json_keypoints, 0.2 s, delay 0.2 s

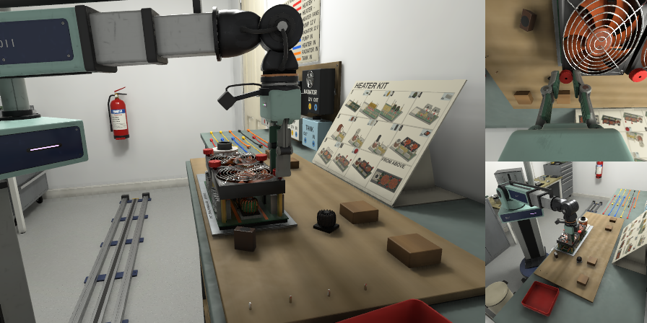R 545 356 127, 0 0 -100, -75 66 0, 24. Base. Camera 829 -141 276, -58 78 -24, 81 59 -3
{"arm": {"points": [544.8, 356.0, 246.6, 561.1, 341.3, 126.7, 528.4, 370.2, 126.6]}, "base": [0.0, 0.0, 0.000]}

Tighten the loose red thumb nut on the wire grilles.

{"arm": {"points": [544.3, 355.8, 246.9, 573.6, 360.2, 126.9, 515.4, 350.9, 126.8]}}
